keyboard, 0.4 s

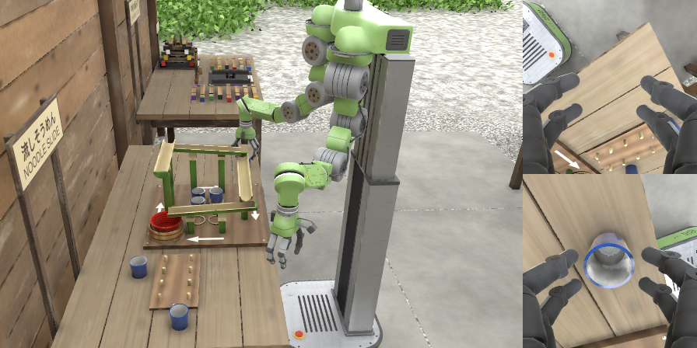R -50 1019 2120, 0 100 0, 96 0 -27, 64, tips 19 -39 146, 18 41 147, -18 40 147, -18 -40 147. L 92 859 1121, 0 100 0, -53 0 -85, 62, tips 18 39 146, 18 -39 146, -18 -39 146, -18 39 146. Base. Camera 1086, 1 47 88, 100 -3 0

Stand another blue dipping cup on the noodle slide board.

R> f9 w1 x16 thumb 0 6 0 index 0 -5 0 middle 0 -5 0 ring 0 5 0
